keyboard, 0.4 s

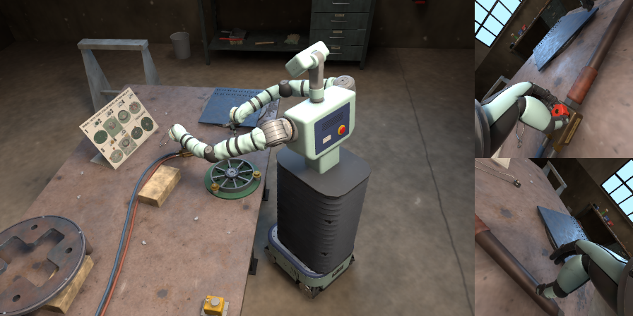R -106 1261 1630, 1 100 0, -24 0 97, 50, tips 12 8 104, 20 70 106, 5 71 105. L -358 1299 1559, 0 100 0, -12 0 -99, 17, tips 18 -23 104, 20 -54 106, 5 -51 104. Base. Camera 1361, -4 67 74, 100 7 0

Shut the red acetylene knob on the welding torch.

L> e13 x16 thumb -3 -3 -1 index 0 1 -1
